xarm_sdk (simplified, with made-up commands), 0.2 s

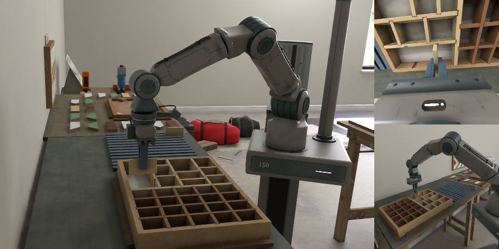R 527 -391 95, -1 0 -100, 88 47 -1, 8. Base. Camera 1538 -55 502, -94 -20 -26, -22 97 5
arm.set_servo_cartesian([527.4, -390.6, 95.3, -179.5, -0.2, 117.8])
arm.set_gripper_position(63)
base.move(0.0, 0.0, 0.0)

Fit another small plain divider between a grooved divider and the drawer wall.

arm.set_servo_cartesian([531.6, -390.9, 84.9, -179.7, 0.0, 117.8])
arm.set_gripper_position(0)
base.move(0.0, -0.1, 0.0)
